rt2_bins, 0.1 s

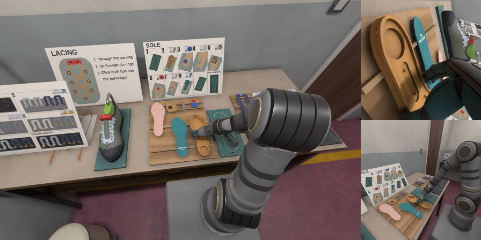R 375 9 29, 46 0 -89, -1 100 0, 57, tips 13 5 104, 18 73 105, 4 77 105. Base. Camera 12 150 647, 59 -7 -80, -12 -99 0

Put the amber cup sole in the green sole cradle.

0 129 128 132 128 128 128 123 128 128 128 128 127 128 128 127 128 128 128 128
